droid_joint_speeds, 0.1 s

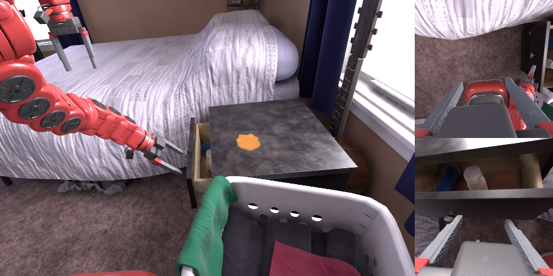R joints 40 2 -18 9 -96 -16 122, 471 -299 508, 20 -59 -78, -97 0 -24, 80. L joints 24 17 -36 12 -42 -39 21, 594 -24 848, 0 0 -100, 0 -100 0, 80. Torso joints 647. Camera -162 -440 1040, 82 4 -57, -2 -100 -10

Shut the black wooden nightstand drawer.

[0.11, -0.06, -0.07, 0.08, -0.03, 0.01, -0.30, 0.00, 0.01, 0.03, -0.03, 0.01, 0.02, -0.04, 0.02, 0.00, -0.049]
